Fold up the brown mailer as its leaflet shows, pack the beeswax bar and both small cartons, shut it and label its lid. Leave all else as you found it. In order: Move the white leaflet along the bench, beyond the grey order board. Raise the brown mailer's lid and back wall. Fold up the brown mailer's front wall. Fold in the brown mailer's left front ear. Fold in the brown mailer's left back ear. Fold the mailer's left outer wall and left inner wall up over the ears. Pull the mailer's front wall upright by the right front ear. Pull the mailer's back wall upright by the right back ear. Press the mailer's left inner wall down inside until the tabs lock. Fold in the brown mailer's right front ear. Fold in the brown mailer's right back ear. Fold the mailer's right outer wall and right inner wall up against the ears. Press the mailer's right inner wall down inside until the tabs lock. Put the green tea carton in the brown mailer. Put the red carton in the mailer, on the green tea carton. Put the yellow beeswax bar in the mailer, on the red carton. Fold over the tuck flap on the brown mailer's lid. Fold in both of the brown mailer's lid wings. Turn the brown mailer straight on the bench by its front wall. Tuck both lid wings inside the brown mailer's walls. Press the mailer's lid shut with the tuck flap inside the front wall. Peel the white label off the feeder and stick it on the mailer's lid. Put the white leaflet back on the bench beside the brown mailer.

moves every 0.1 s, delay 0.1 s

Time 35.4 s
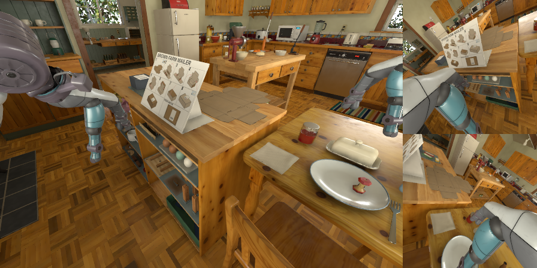C533 R599549349500600501510499600119t521486652i530630654m506630655e657561251 L435567346499600499490499400119t522514652i530370654m506370654e340564276 E506533

hold
R500498500 L500499500
R500495500e500494499 L500495500e502499501
R500490499e501488497 L500490500e503497501
R500485499e501483496 L500485499e503493501
R500482499e500480497 L500482499e503489501
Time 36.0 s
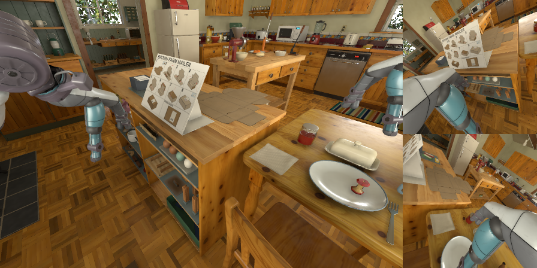C533 R599548350500600501509499600119t521486652i530630654m506630655e657562251 L435567346499600499491499400119t522514652i530370654m506370654e340566277 E506533

R500478500e500477498 L500478500e504485501
R500474500e499474499 L500474500e504482502
R500470500501500500500e499473500 L500470500501500500500e505481504
R500473500e499476500 L500473500e504483503
R500479500e499479499 L500479500e503484501
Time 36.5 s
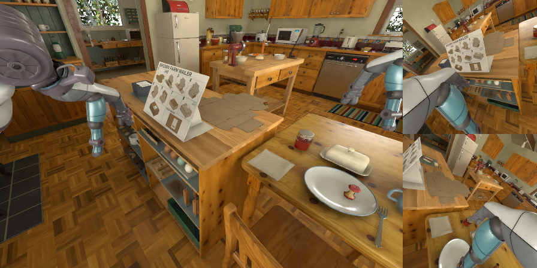C533 R600546352500600501509499600119t521486652i530630654m506630655e657559253 L435565349499600500490500400119t522514652i530370654m506370654e343568280 E506533

R500481500e499479498 L500481500e502483500
R500480500e499479498 L500481500e502482500
R500478500e499479499 L500479500e502482500
R500479500e499478498 L500479500e502481500
R500480500e499478497 L500479500e502481499
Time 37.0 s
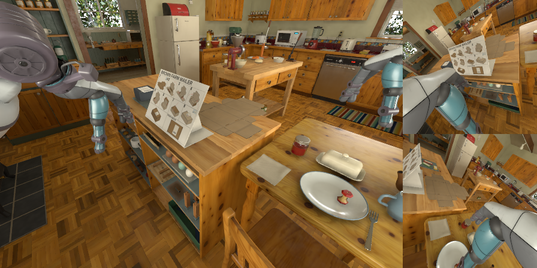C533 R600545355500600502509498600119t521486652i530630654m506630655e657560255 L436564351500600500490500400119t522514652i530370654m506370654e344571284 E506533

R500477500e499476498 L500476500e502479500
R500476500e499476498 L500476500e502479499
R500475499e499475497 L500477500e502478498
R500476499e499474496 L500477500e501477497
R500475500501500500500e499473496 L500475500e501476497
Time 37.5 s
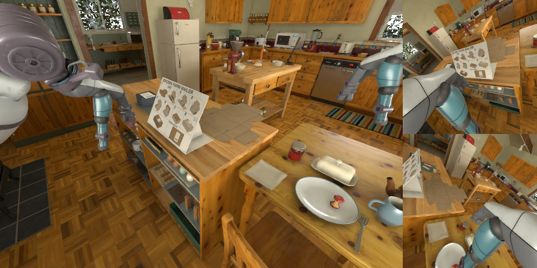C533 R600546358500600502509498600119t521486652i530630654m506630655e656560258 L436565355499600500490500400119t522514652i530370654m506370654e346573287 E506533

R500476500e499473495 L500475499501500500500e501477497
R500478499e499475495 L500477499e501478496
R500478499e499475495 L500478500e501478496
R499478500e498475495 L500478500e502478496
R500477500e498473495 L500477500e502477495
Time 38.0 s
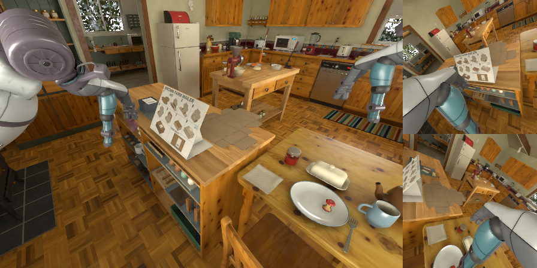C533 R601547363500600503509497600119t521486652i530630654m506630655e656558260 L437566359499600501490501400119t522514652i530370654m506370654e347573290 E506533

R500478499e498474493 L500479500e501477493
R500478499e498474492 L500478499e502477493
R500479500e497473492 L500479499e502477492
R500480500e497473492 L500479500e503477491
R500483500e496474491 L500482500e503479490
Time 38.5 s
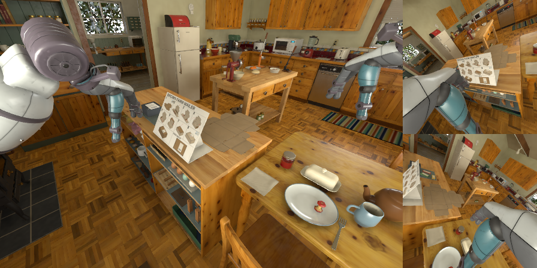C533 R602550372500600503509497600119t521486652i530630654m506630655e656560266 L437569369499600501490501400119t522514652i530370654m506370654e349577296 E506533

R500487501e496476490 L500486501500500500500e503481489
R500493501500500500500e496481491 L500493501499500500500e503486489
R500499502499500500500e497489495 L500498501e504494494
R500504503499500500500 L500502502499500500500e503501498
L500504501e502504501
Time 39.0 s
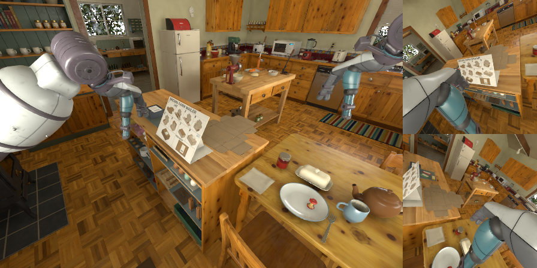C533 R603556383500600501509499600119t521486652i530630654m506630655e655559273 L438575380499600500490500400119t522514652i530370654m506370654e352579302 E506533

L500499501e500501501
hold
R500496498
hold
B500501499
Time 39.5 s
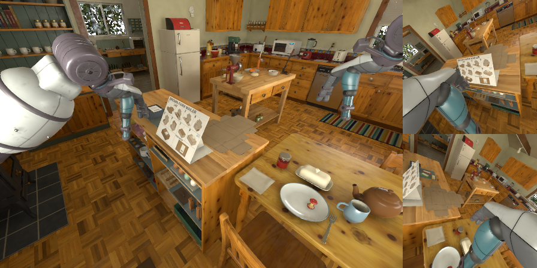C533 R603557383500600501509499600119t521486652i530630654m506630655e655560273 L438575379499600499490499400119t522514652i530370654m506370654e352579301 E506533

B501503498
R500499500 B503505497
B504506496
B505508495
L500499500 B506510493
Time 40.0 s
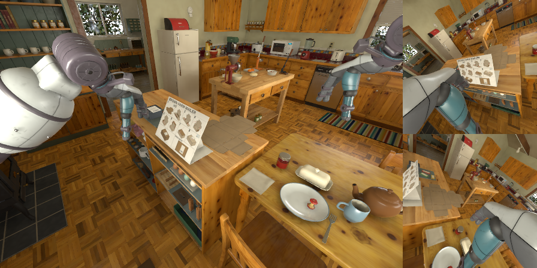C533 R603557383500600501509499600119t521486652i530630654m506630655e655560272 L438575379499600499490499400119t522514652i530370654m506370654e352579301 E506533

B508513492
B509515491
B509516490
B510517488
B511519487
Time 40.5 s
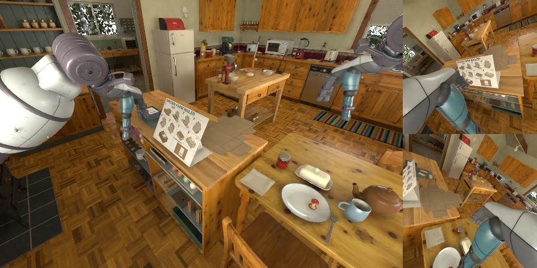C533 R603557383500600501509499600119t521486652i530630654m506630655e655560272 L439575379499600499490499400119t522514652i530370654m506370654e352579301 E506533

B513521486
B514523485
B515525484
B515526483
B516527482
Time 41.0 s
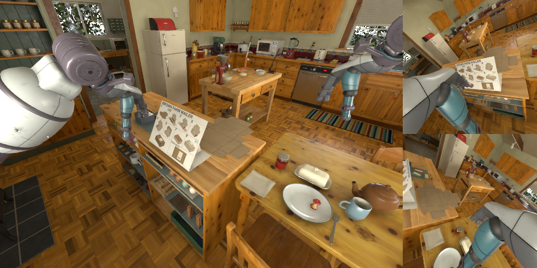C533 R603557383500600501509499600119t521486652i530630654m506630655e656560272 L438575379499600499490499400119t522514652i530370654m506370654e353579300 E506533

B517529481
B518530480
B519532479
B520533478
L499500501 B521534477
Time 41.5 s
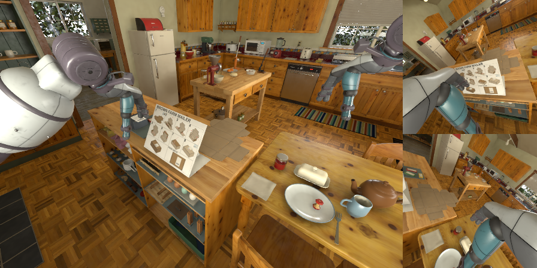C533 R603556383500600501509499600119t521486652i530630654m506630655e656560273 L438575379499600499490499400119t522514652i530370654m506370654e353579299 E506533

B521535477
B521536477
B522537476
B523538475
B524538474
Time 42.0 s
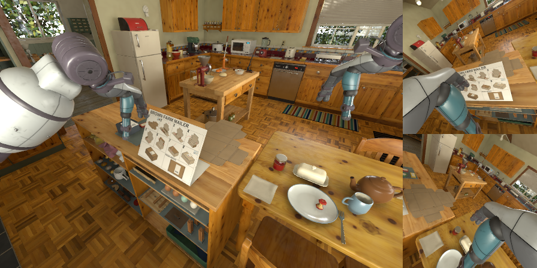C533 R603556383500600501509499600119t521486652i530630654m506630655e656560273 L438575379499600499490499400119t522514652i530370654m506370654e353579299 E506533

B524539474
B524540473
B524541473
B525541473
B525541473
